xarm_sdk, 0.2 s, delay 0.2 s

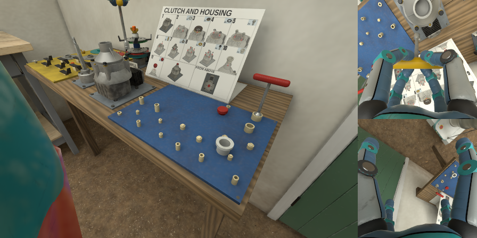R 383 -249 1301, 0 0 -100, 0 100 0, 126, tips 0 -73 123, 72 0 123, 0 72 123, -72 0 123. L 382 575 1086, 0 1 -100, -38 92 1, 19, tips 0 15 122, 16 0 122, 0 -17 122, -16 0 122. Base. Head 47 37. Camera 135 64 1089, 54 58 -61, 73 -68 0
right.set_servo_cartesian([382.9, -248.7, 1301.1, 180.0, -0.1, -180.0])
right.set_gripper_position(850)
right.move_thumb(0.0, -72.6, 123.2)
right.move_index(72.4, 0.0, 123.3)
right.move_middle(0.0, 72.4, 123.3)
right.move_ring(-72.4, 0.0, 123.3)
left.set_servo_cartesian([381.6, 575.3, 1085.7, 179.5, 0.1, -157.5])
left.set_gripper_position(126)
left.move_thumb(0.0, 15.3, 122.0)
left.move_index(15.6, 0.0, 121.9)
left.move_middle(0.0, -16.7, 122.1)
left.move_ring(-15.8, 0.0, 121.9)
base.move(0.0, 0.0, 0.0)
head.move(47.2, 37.4)

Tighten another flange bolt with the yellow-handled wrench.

right.set_servo_cartesian([382.8, -248.7, 1301.1, 180.0, -0.1, -180.0])
left.set_servo_cartesian([375.3, 576.5, 1079.2, 179.9, 0.4, -141.0])
left.set_gripper_position(26)
left.move_thumb(0.0, -2.1, 111.9)
left.move_index(-5.5, 8.0, 109.8)
left.move_middle(-2.0, 3.4, 110.1)
left.move_ring(8.3, 7.0, 106.9)
base.move(-0.3, 0.1, 0.0)
head.move(47.1, 37.4)
